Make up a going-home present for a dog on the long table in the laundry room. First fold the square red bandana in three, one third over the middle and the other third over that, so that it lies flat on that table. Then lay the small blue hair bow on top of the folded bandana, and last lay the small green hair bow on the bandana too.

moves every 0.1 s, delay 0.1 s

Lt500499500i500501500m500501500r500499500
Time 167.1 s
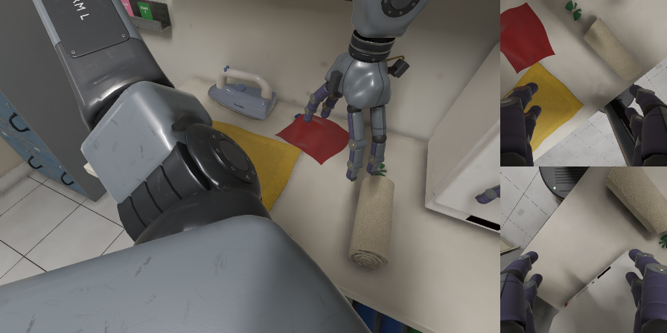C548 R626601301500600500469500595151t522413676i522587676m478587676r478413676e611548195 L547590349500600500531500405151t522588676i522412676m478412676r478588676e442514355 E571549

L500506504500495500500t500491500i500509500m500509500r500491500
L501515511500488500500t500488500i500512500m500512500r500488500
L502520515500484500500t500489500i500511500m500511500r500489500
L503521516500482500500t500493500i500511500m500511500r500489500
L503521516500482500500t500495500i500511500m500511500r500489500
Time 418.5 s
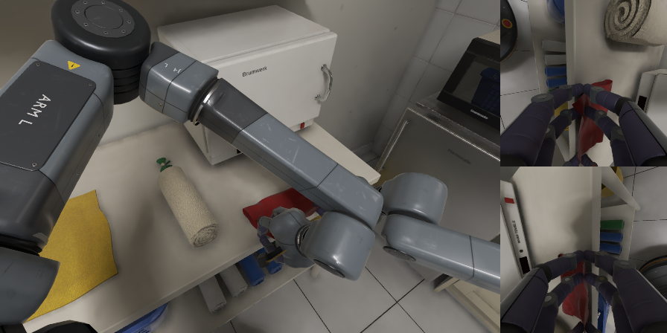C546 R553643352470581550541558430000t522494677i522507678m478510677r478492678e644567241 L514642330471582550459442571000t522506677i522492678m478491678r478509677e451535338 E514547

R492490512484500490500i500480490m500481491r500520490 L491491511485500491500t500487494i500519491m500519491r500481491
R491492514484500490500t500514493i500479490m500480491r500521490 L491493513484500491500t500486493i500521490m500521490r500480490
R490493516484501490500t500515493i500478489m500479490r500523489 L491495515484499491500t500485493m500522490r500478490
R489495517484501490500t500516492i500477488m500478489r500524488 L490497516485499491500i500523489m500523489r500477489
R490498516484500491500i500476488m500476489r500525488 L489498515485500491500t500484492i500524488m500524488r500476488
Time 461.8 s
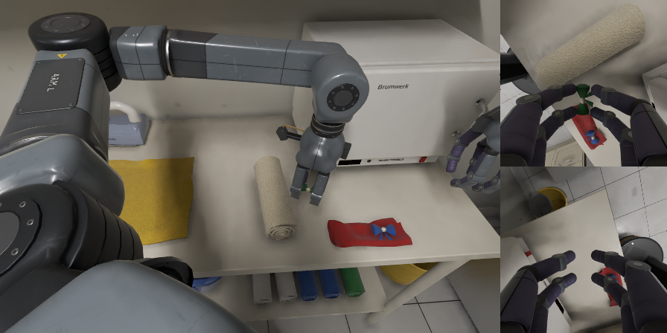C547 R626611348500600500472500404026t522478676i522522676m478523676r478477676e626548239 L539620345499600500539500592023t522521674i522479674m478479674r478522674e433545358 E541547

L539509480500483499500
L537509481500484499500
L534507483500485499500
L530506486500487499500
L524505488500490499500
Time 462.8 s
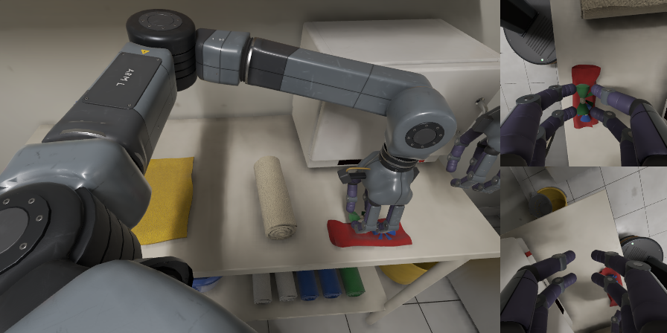C547 R626611348500600500472500404026t522478676i522522676m478523676r478477676e626548239 L567626331500600500499500600023t522521674i522479674m478479674r478522674e466546363 E541547

L500502500
L500511500
L500520500
L500524500
L500524500
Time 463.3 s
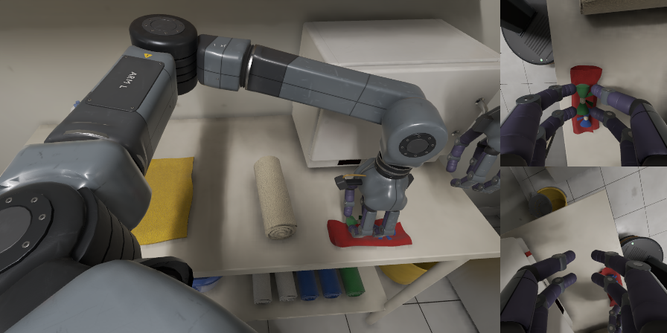C547 R626611348500600500472500404026t522478676i522522676m478523676r478477676e626548239 L566632331500600500500500600023t522521674i522479674m478479674r478522674e466548363 E541547

L500522500
L499519499
L500514500e503502500
L500510500
L500505500
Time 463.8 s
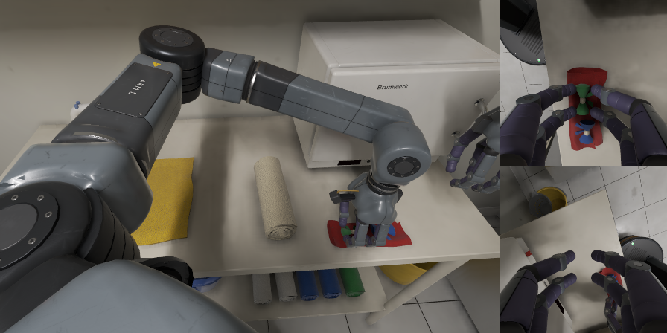C547 R626612348500600500472500404026t522478676i522522676m478523676r478477676e626549239 L567643331500600500500500600023t522521674i522479674m478479674r478522674e468553363 E541547

hold
Lt500494499i500509498m500508498r500491498
hold
hold
Lt500499499i500504498m500503499r500496499
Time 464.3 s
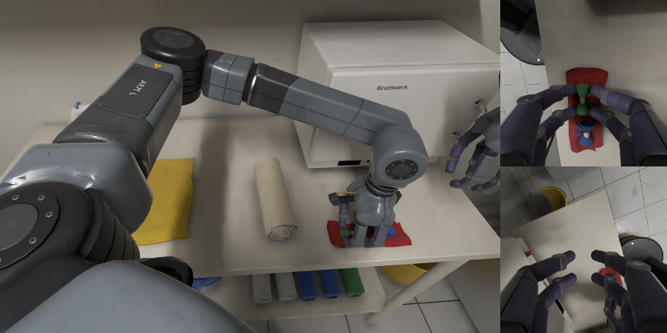C547 R626612348500600500472500404026t522478676i522522676m478523676r478477676e626549239 L567644331500600500500500600022t522520675i522479675m478480674r478521675e468553363 E541547

Lt500506500i500496500m500495500r500504500
Lt500510501i500490501m500489501r500510501
Lt500510501i500489501m500489501r500510501
Lt500506501i500493501
Lt500502500m500497501
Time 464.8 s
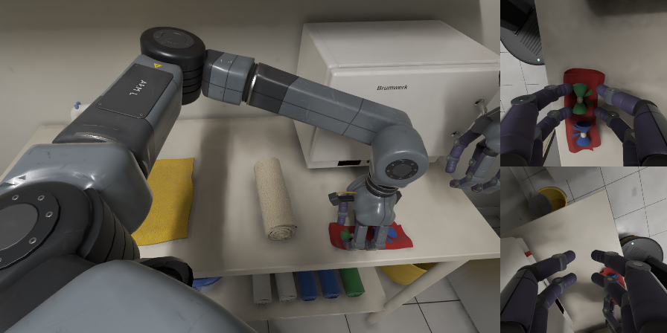C547 R626612348500600500472500404026t522478676i522522676m478523676r478477676e626549239 L567644331500600500500500600042t522531676i522470676m478470675r478530676e468553363 E541547

Lr500501500
Lm500499501
hold
hold
L499488500
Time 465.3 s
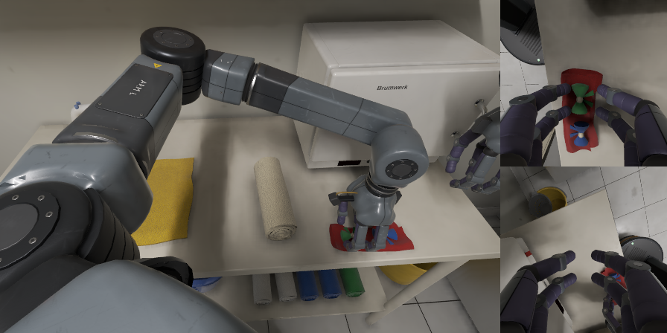C547 R626612348500600500472500404026t522478676i522522676m478523676r478477676e626549239 L567644331500600500500500600044t522532676i522468676m478468676r478532676e468553363 E541547

L498475499m500501500
L492465497
L483460494
L471463490
L462470487
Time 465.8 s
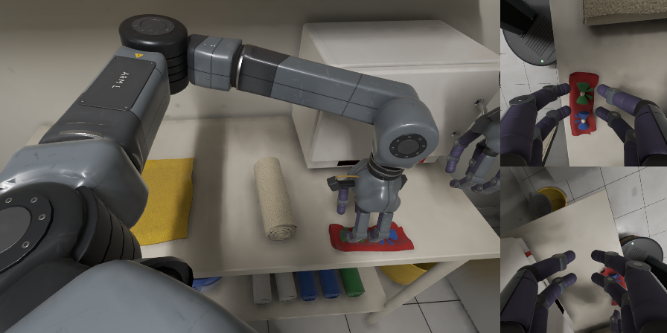C547 R626612348500600500472500404026t522478676i522522676m478523676r478477676e626549239 L561628329501600500500500600044t522532676i522468676m478468676r478532676e462548363 E541547

L459475486
L460478486e465492494
L465482488
L470485489
L476488491
